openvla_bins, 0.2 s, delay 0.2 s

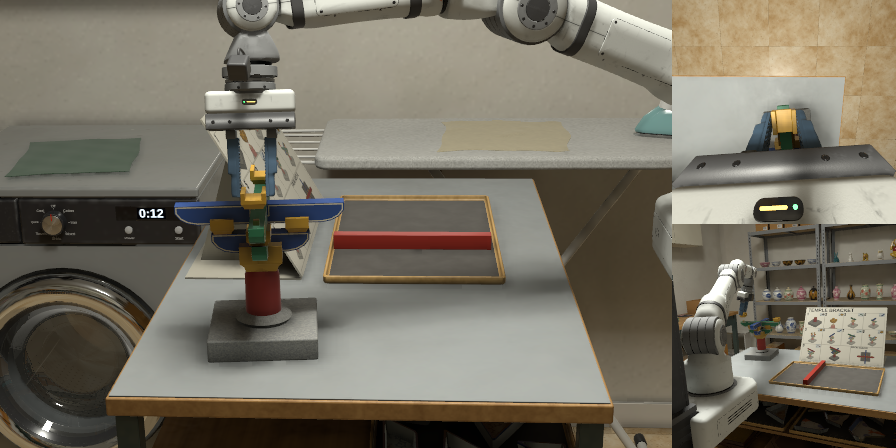R -104 -46 1414, 3 100 5, -100 3 -1, 31. Base. Camera 648, -2 -95 -31

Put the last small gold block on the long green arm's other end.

128 135 130 128 128 128 61 128 128 128
